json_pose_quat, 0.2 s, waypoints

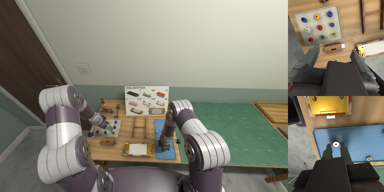R 337 -131 40, -1 0 -100, 99 13 -1, 27. L 416 296 190, 23 -10 -97, -38 -92 1, 94. Base. Camera 24 3 883, 72 2 -69, 3 -100 0
{"right": {"position": [0.337, -0.131, 0.040], "rotation": [0.003, -0.660, -0.751, 0.003], "gripper": 0.027}, "left": {"position": [0.416, 0.296, 0.190], "rotation": [0.028, 0.973, -0.194, 0.122], "gripper": 0.094}, "base": [0.000, 0.000, 0.000]}

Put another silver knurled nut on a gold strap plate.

{"right": {"position": [0.337, -0.131, 0.025], "rotation": [0.002, -0.660, -0.751, 0.003]}}
